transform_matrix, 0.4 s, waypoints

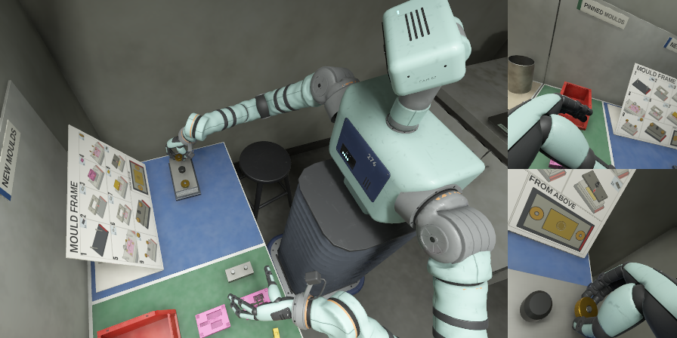R 524 -377 865, -1 1 -100, 80 -60 -1, 21, tips 12 21 104, 20 54 105, 6 55 106. L 439 165 1028, 21 -87 -44, -94 -30 15, 81, tips 13 10 103, 18 -89 104, 3 -89 105. Base. Camera 512 307 1682, -23 -54 -81, -94 34 4
right matrix: 0.602 0.798 -0.011 0.524 0.798 -0.602 0.009 -0.377 0.000 -0.014 -1.000 0.865; gripper: 0.021; thumb: 0.012 0.021 0.104; index: 0.020 0.054 0.105; middle: 0.006 0.055 0.106
left matrix: 0.267 -0.941 0.206 0.439 -0.387 -0.300 -0.872 0.165 0.883 0.153 -0.444 1.028; gripper: 0.081; thumb: 0.013 0.010 0.103; index: 0.018 -0.089 0.104; middle: 0.003 -0.089 0.105
base: 0.000 0.000 0.000

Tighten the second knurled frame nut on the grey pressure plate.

right matrix: 1.000 0.018 0.003 0.524 0.018 -1.000 0.002 -0.378 0.003 -0.002 -1.000 0.866; gripper: 0.006; thumb: 0.013 0.031 0.102; index: 0.019 0.049 0.104; middle: 0.005 0.046 0.103
left matrix: 0.267 -0.942 0.206 0.438 -0.385 -0.300 -0.873 0.165 0.884 0.153 -0.443 1.029
